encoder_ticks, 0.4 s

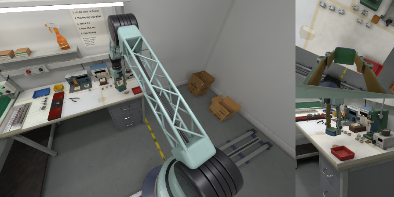R joints -6 64 71 1 45 -12, 997 99 108, 1 1 -100, 30 -95 -1, 80. Torso joints 228. Camera 53 179 896, 62 -26 -74, -39 -92 0
1983,2773,2852,2055,2562,1912,80,228

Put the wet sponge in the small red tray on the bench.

2046,2758,2892,2049,2541,1922,79,228
